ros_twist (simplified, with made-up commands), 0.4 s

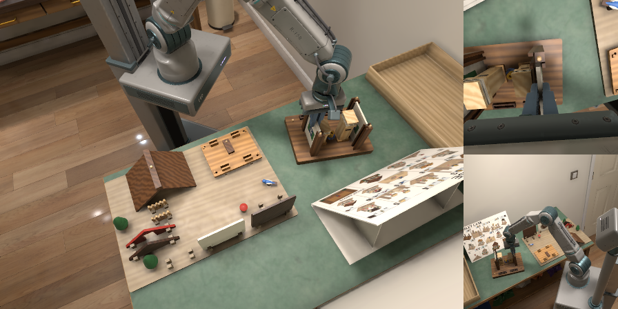R 577 -80 130, 0 0 -100, -85 -52 0, 6. Base. Camera 583 -628 841, -24 43 -87, 92 39 -6

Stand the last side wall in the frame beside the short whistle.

twist: {linear: {x: -0.001, y: -0.001, z: -0.001}, angular: {x: 0.00, y: 0.00, z: 0.00}}
gripper: {position: 0.021}
cmd_vel: {linear: {x: 0.000, y: 0.000}, angular: {z: 0.000}}
